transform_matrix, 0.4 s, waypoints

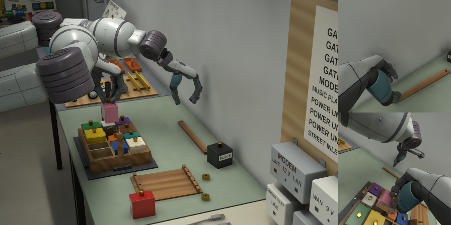R 679 24 1054, -1 -1 -100, 100 -1 -1, 6, tips 22 42 153, 34 69 155, 9 69 155. L 986 73 984, 0 0 -100, -100 0 0, 41, tips 22 -27 153, 34 -89 154, 9 -88 155. Base. Camera 363 -1605 1708, 29 87 -40, 95 -32 -2
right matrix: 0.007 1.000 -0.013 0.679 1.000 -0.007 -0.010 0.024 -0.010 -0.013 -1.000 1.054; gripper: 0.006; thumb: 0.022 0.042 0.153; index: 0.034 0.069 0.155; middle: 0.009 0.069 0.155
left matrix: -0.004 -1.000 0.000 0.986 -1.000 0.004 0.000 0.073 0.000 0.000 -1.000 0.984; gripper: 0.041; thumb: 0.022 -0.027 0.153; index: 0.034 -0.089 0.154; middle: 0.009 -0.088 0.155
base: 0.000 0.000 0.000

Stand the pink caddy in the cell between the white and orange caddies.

right matrix: 0.004 1.000 -0.001 0.681 1.000 -0.004 -0.001 0.023 -0.001 -0.001 -1.000 1.015; gripper: 0.000; thumb: 0.022 0.046 0.152; index: 0.033 0.065 0.154; middle: 0.009 0.067 0.154
left matrix: -0.002 -1.000 -0.001 0.985 -1.000 0.002 0.001 0.072 -0.001 0.001 -1.000 0.984; thumb: 0.022 -0.027 0.154; middle: 0.009 -0.089 0.155
